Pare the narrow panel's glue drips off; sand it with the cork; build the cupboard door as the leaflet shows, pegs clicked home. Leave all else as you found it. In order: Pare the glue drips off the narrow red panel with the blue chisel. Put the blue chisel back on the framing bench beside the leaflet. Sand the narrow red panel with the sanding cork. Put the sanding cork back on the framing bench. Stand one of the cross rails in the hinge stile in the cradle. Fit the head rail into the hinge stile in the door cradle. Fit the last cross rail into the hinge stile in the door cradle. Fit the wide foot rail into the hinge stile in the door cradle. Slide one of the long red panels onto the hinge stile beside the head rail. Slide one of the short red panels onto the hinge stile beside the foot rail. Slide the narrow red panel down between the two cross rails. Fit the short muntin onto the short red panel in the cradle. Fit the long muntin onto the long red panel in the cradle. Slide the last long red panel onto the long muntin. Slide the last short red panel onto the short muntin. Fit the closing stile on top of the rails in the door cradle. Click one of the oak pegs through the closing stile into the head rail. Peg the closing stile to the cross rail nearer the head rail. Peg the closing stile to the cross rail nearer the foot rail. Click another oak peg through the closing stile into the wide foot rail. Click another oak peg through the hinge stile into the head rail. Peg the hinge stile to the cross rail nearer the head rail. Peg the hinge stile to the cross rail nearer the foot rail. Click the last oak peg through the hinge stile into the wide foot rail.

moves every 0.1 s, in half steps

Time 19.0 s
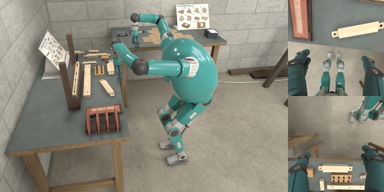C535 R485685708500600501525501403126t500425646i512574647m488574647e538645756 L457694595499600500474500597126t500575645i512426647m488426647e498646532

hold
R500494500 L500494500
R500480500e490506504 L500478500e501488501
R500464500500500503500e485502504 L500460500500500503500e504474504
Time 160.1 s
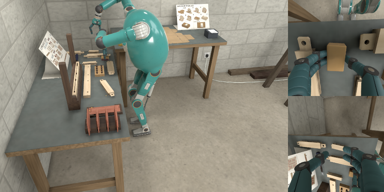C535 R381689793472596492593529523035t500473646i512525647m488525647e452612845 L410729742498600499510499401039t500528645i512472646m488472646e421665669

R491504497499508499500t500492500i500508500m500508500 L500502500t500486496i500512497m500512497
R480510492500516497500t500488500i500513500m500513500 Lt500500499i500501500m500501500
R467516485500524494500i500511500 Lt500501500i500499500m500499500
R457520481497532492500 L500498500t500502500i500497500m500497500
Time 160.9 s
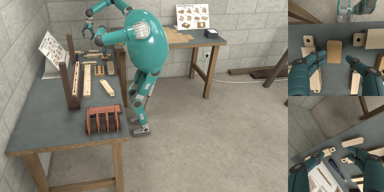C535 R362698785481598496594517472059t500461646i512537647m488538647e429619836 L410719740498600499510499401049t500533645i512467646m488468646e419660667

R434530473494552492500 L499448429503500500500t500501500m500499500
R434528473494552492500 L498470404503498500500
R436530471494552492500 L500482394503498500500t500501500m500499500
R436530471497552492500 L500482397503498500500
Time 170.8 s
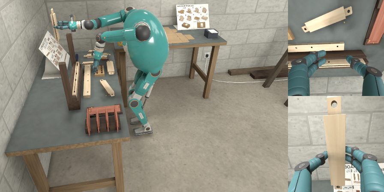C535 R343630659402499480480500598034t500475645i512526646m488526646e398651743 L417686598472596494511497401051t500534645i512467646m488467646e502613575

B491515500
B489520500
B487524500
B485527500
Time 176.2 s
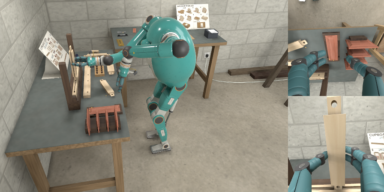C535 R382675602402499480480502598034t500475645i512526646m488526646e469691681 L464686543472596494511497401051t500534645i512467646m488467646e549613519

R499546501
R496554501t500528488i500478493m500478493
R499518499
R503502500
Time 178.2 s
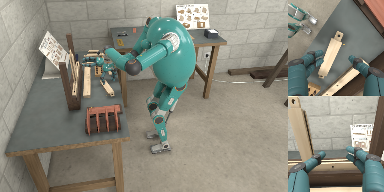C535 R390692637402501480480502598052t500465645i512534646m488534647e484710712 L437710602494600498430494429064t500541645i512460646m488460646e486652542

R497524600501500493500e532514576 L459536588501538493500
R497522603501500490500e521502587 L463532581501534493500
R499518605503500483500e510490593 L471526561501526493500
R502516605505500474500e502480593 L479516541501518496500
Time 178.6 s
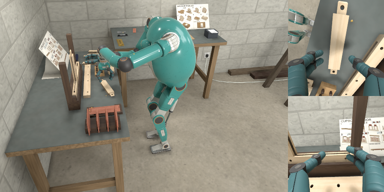C535 R390696660402509480480502598052t500465645i512534646m488534647e489711730 L429717619500600499414500449064t500541645i512460646m488460646e474656559

R507514605508500469500e496470596 L490508521
R512512603508500466500e495460598 L497502506501502501500
R516510602508500466500e494450595
R519508602506502465500e497442592
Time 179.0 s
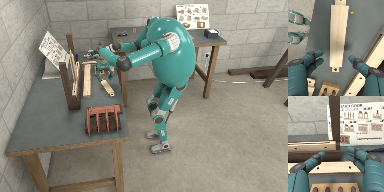C535 R392699683408533480480501598052t500465645i512534646m488534647e488702752 L428718622500600500412500452064t500541645i512460646m488460646e473657562

R523504603506502462500e500434589
R529500600508500460500e503428583
R536496598509500459500e506420581
R543492594509500456500
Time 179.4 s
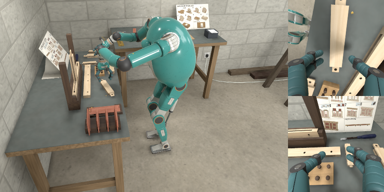C535 R399700705421559483480501598052t500465645i512534646m488534647e490687771 L428718622500600500412500452064t500541645i512460646m488460646e473657561

R548486591509500456500
R554484585509500456500
R561478578509500456500
R565474574508500455500
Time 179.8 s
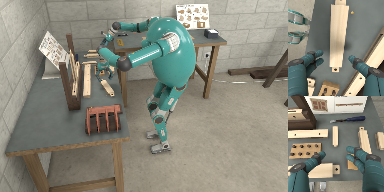C535 R412696724445582487479501598052t500465645i512534646m488534647e493669784 L428718622500600500412500452064t500541645i512460646m488460646e473657561

R563474561506502459500e513424532
R559474549506502465500e512428525
R547478535505500472500e507450515
R530486521504500482500e503470508
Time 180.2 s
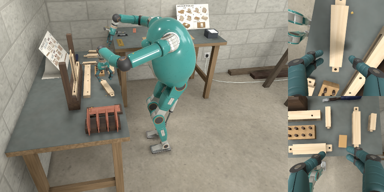C535 R425691735468594491479502598052t500465645i512534646m488534647e496655789 L428718622500600500412500452064t500541645i512460646m488460646e473656561

R514496511e499486501
R503498506500500497500e499496499
Re497502497
hold
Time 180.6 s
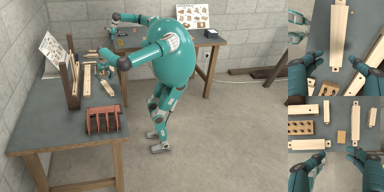C535 R427691737472596492479502598052t500465645i512534646m488534647e497654790 L428718622500600500412500452064t500541645i512460646m488460646e473657561

hold
hold
L496516504499502501500t500499500i500501500m500501500
L493532507499504501500
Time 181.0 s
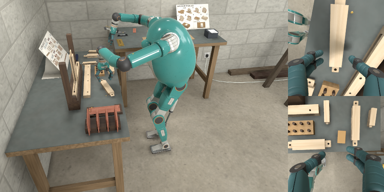C535 R427691737472596492479502598052t500465645i512534646m488534647e497654790 L428719622500600500412499453064t500541645i512460646m488460646e473657562

L494540506
L497544500
L501542499
L501534501
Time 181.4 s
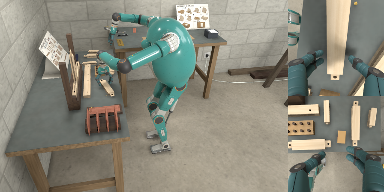C535 R427691737472596492479502598052t500465645i512534646m488534647e497654790 L427727622500600499411500454063t500541645i512461646m488461646e473662564

L500518500500500503500
L500506500
hold
hold
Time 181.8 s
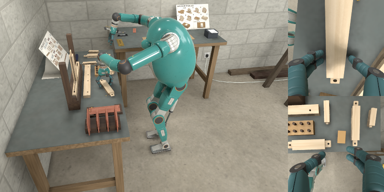C535 R427691737472596492479502598052t500465645i512534646m488534647e497654790 L427731623499600499411498454063t500541645i512461646m488461646e474663564

R504500499 Lt500495500i500505500m500505500
R508500497
R507500498 Lt500495500i500505500m500505500
Lt500495500i500505500m500505500
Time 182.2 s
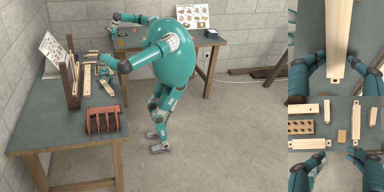C535 R429691736472596492479502598052t500465645i512534646m488534647e497654790 L427731623499600499411498454053t500536645i512465646m488466646e474663564

Li500505500m500505500
Lt500496500i500505500m500505500
Lt500496500i500505500m500504500
Lt500496500i500505500m500504500
Lt500501500i500500501m500504500
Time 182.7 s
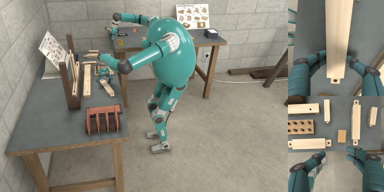C535 R429691736472596492479502598052t500465645i512534646m488534647e497654790 L427731623499600499411498454043t500531645i512471647m488471646e474663564

L500498500t500491498i500507498m500507499
L499482499t500479493i500516495m500515496
L497462497t500470489i500522493m500521494
L494450489499510507500t500473490m500521493
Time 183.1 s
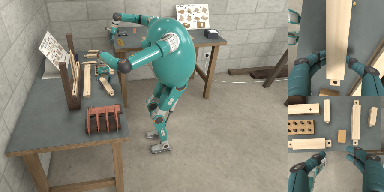C535 R428691736472596492479502598052t500465645i512534646m488534647e497654790 L427725622498600500411498455039t500528644i512472646m488472646e474661563

L491448478496520516500t500473490i500523493m500523493
L485454466492530523500
L484466462488536527500
L481470459485538530500
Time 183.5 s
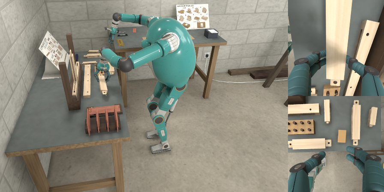C535 R428691736472596492479502598052t500465645i512534646m488534647e497654790 L423716614479598495405478478039t500528644i512472646m488472646e476655555

L480470458484538531500
L482470458482538530500
L482470458479538530500
L481470459475536529500
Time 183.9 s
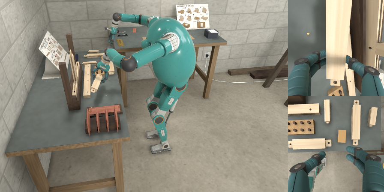C535 R428691736472596492479502598052t500465645i512534646m488534647e497654790 L418709605455589491411455510039t500528644i512472647m488472646e481649546

L481470459474534527500
L481472459472532529500
L481472456469532529500
L481470456468530527500
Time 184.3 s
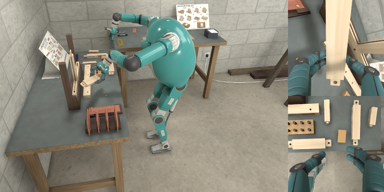C535 R428691736472596492479502598052t500465645i512534646m488534647e497654790 L413703595434574486429444542039t500528644i512472647m488472646e486645540

L480470458468528527500
L481472459465526527500
L481474459464524526500
L481472459462522525500
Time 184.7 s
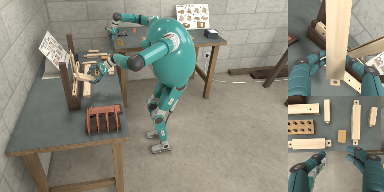C535 R428691736472596492479502598052t500465645i512534646m488534647e497654790 L408696586418555484451447569039t500528644i512472646m488472646e492641534

L481472456461520526500
L478472457458518526500
L478474457457516528500
L478472457457514528500
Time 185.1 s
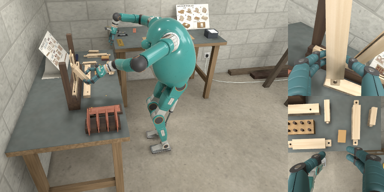C535 R428691736472596492479502598052t500465645i512534646m488534647e497654790 L403689576407531481471466589039t500528644i512472646m488472646e496641531

L480472458457510525500e511496494
L480472458457508525500e506496497
L475474459458506523500
L467484462465504519500
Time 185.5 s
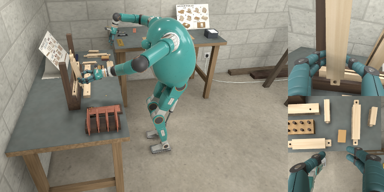C535 R428691736472596492479502598052t500465645i512534646m488534647e497654790 L399684568402510481480489597039t500528644i512472646m488472646e498640530

L456484468472502517500
L454496478485500510500
L462502488
L479500496500500500500
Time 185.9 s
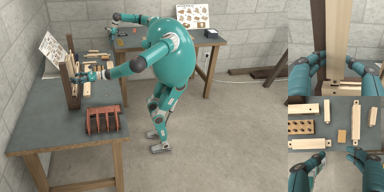C535 R428691736472596492479502598052t500465645i512534646m488534647e497654790 L389682563402500481481501598039t500528644i512472646m488472646e495643532

L494500500
hold
hold
L500502500500500503500
L499504501497498506500
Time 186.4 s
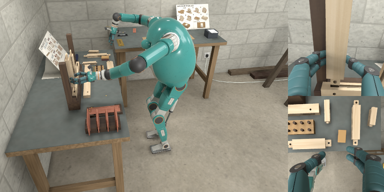C535 R428691736472596492479502598052t500465645i512534646m488534647e497654790 L388682563402499481481500598039t500528644i512472646m488472646e494643532

L499506501497498506500
L500506500497498506500
L499510499
L500516500
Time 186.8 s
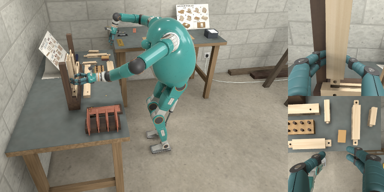C535 R428691736472596492479502598052t500465645i512534646m488534647e497654790 L388683563402495479479502598039t500528644i512472646m488472646e493646534

L500520500
L500522500
L500528500
L500532500
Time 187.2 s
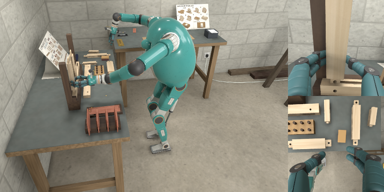C535 R428691736472596492479502598052t500465645i512534646m488534647e497654790 L388689563402495480479502598039t500528644i512472646m488472646e492649535

L501530499
L501526499
L500516500t500474491i500524492
hold
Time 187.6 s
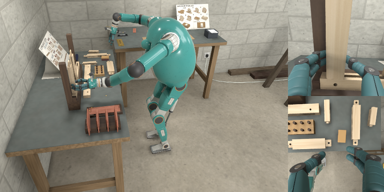C535 R428691736472596492479502598052t500465645i512534646m488534647e497654790 L388694563402495480479502598039t500528644i512472646m488472646e492653536

hold
R489510509503502497500t500496500i500504500m500504500 Lt500480494i500518495m500517495
R475522517504502493500 Lt500493499i500506499m500506499
R458534529504502490500 Lt500501500i500499500m500499500
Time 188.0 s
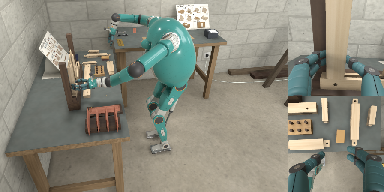C535 R426693738474596494480501598057t500462645i512536646m488537647e496654789 L388694563402495479479502598040t500529645i512472647m488472646e492653536

R450542535505502489500 Lt500502500i500498500m500498500
R468528522504502493500 Lt500503500i500497500m500497500e508512497
R490508507 Lt500503500i500496500m500496500e521530493
R500500500 Lt500506500i500494500m500494500e525538491
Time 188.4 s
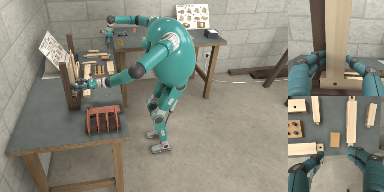C535 R419699743480598496481500598060t500461645i512537646m488538646e491655787 L388694563402495479479502598046t500532645i512468647m488469647e494656535

Le525540494
R500500500 L500498500i500497500m500497500e527540495
Le527540498
L500500500t500501501e525542500
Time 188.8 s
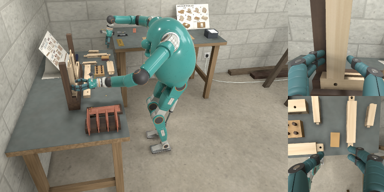C535 R419699743480598496481500598060t500461645i512537646m488538646e491655787 L388694563402495479479502598055t500537645i512464647m488464647e500665534

Le525544502
Le526544505
R492506506500500497500 L506498500e524534504
R466530523500502492500 L524500504e520514494
